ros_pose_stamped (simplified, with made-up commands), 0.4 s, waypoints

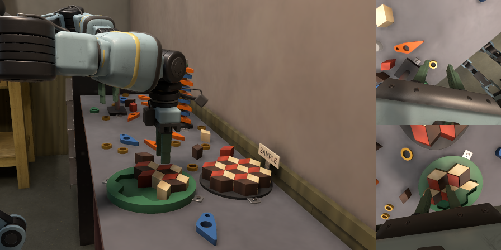R 525 -373 75, 0 0 -100, 1 -100 0, 36. L 454 143 86, 0 1 -100, -87 -49 -1, 43. Base. Camera 326 -1157 401, 30 91 -30, 95 -30 5
right_pose: {position: {x: 0.5248, y: -0.3733, z: 0.0745}, orientation: {x: -1.000, y: -0.004, z: -0.002, w: 0.001}}
right_gripper: {position: 0.0361}
left_pose: {position: {x: 0.4543, y: 0.1432, z: 0.0856}, orientation: {x: -0.864, y: 0.503, z: 0.000, w: 0.003}}
left_gripper: {position: 0.0431}
base: {forward: 0.0000, left: 0.0000, turn_left: 0.000}

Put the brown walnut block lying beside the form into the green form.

right_pose: {position: {x: 0.5037, y: -0.2620, z: 0.0677}, orientation: {x: -1.000, y: -0.003, z: -0.001, w: 0.001}}
right_gripper: {position: 0.0431}
left_pose: {position: {x: 0.4543, y: 0.1433, z: 0.0858}, orientation: {x: -0.864, y: 0.503, z: 0.000, w: 0.003}}
base: {forward: 0.0000, left: -0.0001, turn_left: 0.000}
